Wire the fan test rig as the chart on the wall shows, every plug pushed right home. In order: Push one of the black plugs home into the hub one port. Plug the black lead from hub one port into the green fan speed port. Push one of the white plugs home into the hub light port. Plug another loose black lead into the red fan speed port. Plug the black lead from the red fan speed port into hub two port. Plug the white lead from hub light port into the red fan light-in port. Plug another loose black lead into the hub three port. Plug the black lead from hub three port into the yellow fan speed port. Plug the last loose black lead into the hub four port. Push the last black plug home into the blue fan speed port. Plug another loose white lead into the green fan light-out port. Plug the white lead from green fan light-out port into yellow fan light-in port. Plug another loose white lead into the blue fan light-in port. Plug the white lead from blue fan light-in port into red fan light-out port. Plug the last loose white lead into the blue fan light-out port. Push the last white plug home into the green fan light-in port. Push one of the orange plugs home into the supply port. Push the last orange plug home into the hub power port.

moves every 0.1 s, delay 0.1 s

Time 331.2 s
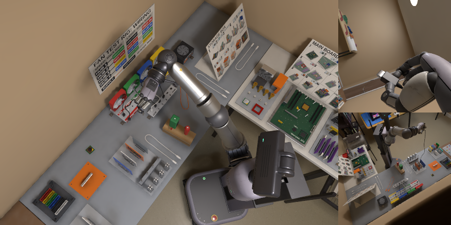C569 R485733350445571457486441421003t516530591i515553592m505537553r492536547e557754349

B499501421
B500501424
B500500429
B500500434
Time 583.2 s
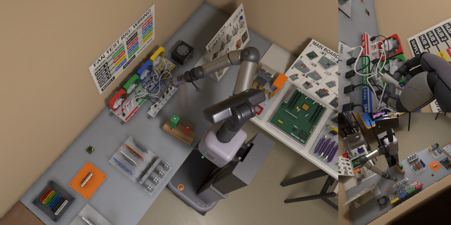C569 R519872437466593510409470472000t515530590i516547591m505538552r492537546e609786439

R490496508509511500500t503522484i505479482r500500501e524554501
R489496509509512500500t503522485i505479483
R485496504509510501500t502518489i504482487r499500500
R484497500508508501500t501514492i503485490
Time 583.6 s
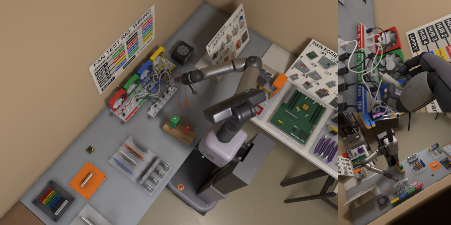C569 R516871438468593520406473478000t515530589i516547591m505538552r492537546e620808440

R481498498509509501500t502514492
R469500497514515498500
R455501495520521496500
R443502493524525494500t502516490i503484488m500500501r501500501
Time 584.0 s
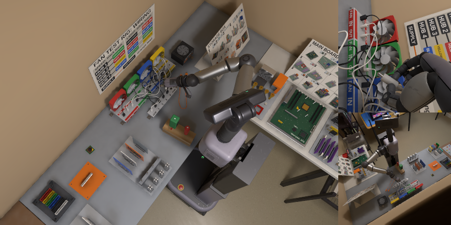C569 R509871439474589537403477488001t514529590i516547591m505538552r491537546e612808443

R438506493526526493500t503520487i504481485
R439514493527525490500t504523484i505479482
R443522494526524488500t504525481i505477479
R450529494523521487500t505527478i507475476e402516450
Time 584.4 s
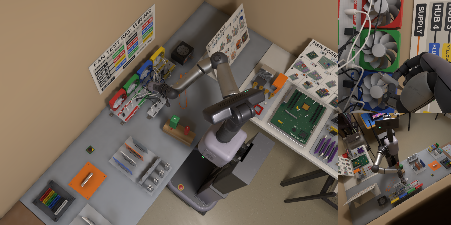C569 R490874440498576565402487512000t514530589i516547591m505538553r492537547e576806443

R458531495520517488500t506529475i508474473e418518445
R469527497516513490500e439515450
R478521499512509493500
R488512500t505528476i508473472
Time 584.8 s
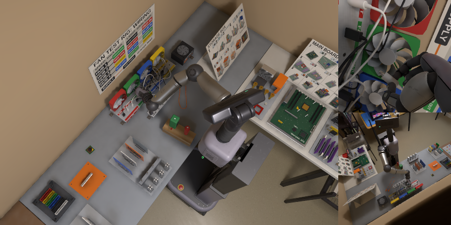C569 R477883440522559578404497529000t515531589i515548591m505538553r492537547e546812428

hold
Rt504524480i507474476m500500499
Rt503521484i506476480m500501498r500501498
Rt503517488i505479484
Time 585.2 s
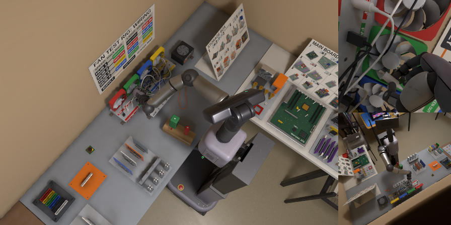C569 R475886440525556579405498532000t515532589i515549591m505538552r492537547e541815423

Rt502514491i504482488
Rt502512493i504484490
Rm500499501r500500501
R501499500
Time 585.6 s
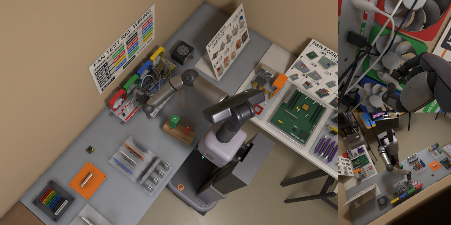C569 R475886440525556579405498532001t515530589i515548591m505539551r492537545e541815423

hold
hold
hold
Rt501515492m500500501r500499500
hold
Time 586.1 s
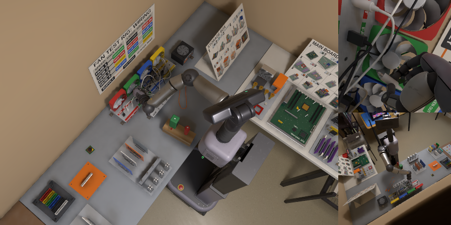C569 R475886440525556579405498532001t515529590i516547591m505538552r492537546e541814423

hold
R500501501
R499504504500501499500
R498509506e495503494
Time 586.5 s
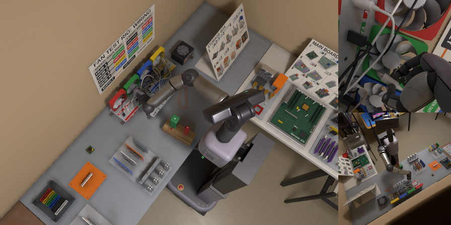C569 R475886440525556579405498532001t514529589i516547591m505538553r492536546e541815423

R498514506e493503491
R498518504
R500521501
R501520497
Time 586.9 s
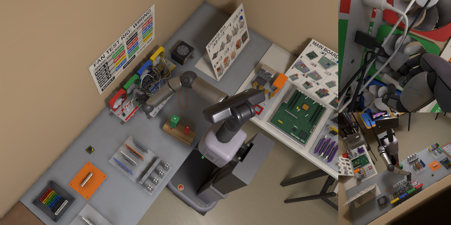C569 R474891443526556579405499533001t514529589i516547591m505538553r492536546e539816421

R503518495
R503513495
R503509496
R502505497t503516491i503484490e497501496
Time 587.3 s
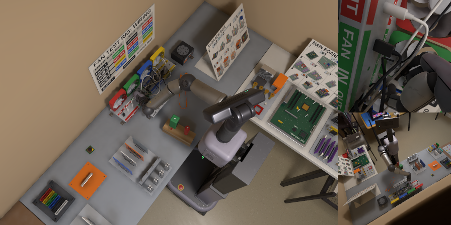C569 R475897441526556579405499533001t514529589i516547591m505538553r492536546e538820419

hold
R500500499
hold
hold
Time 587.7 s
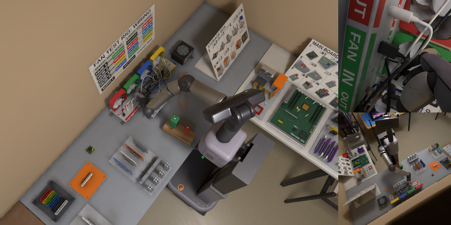C569 R475898441526556579405499532001t514529590i516547591m505538553r492536546e537820418

hold
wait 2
R501501498502500504500e497500496
R501503497503500506500e494498491
R500504497503499506500
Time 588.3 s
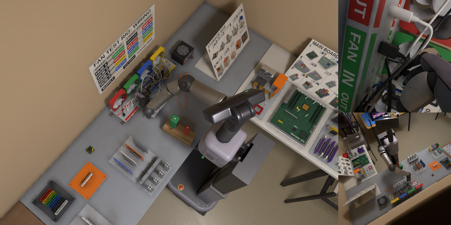C569 R475898441525555579406496533001t514529590i516547591m505538553r492536546e537820417

R500504498
R500503499
R500503500e496502495
Re496500495
